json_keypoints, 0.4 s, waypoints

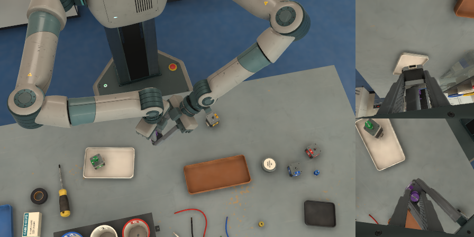R 556 -46 977, 0 0 -100, -66 75 0, 23. L 554 -48 942, 13 -73 -67, 98 17 0, 41. Base. Camera 1046 -113 2270, -37 11 -92, 30 95 0
{"right": {"points": [556.6, -46.5, 1097.0, 570.5, -62.2, 976.9, 542.3, -30.1, 977.0]}, "left": {"points": [539.3, 39.7, 1023.0, 584.7, -42.6, 942.3, 524.1, -53.3, 942.5]}, "base": [0.0, 0.0, 0.000]}

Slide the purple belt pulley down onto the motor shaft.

{"right": {"points": [545.6, -72.9, 1159.9, 559.7, -88.8, 1039.9, 531.6, -56.7, 1039.9]}, "left": {"points": [539.1, 40.2, 1023.0, 564.7, -45.6, 942.4, 543.6, -49.3, 942.4]}, "base": [-0.2, 0.0, 0.000]}
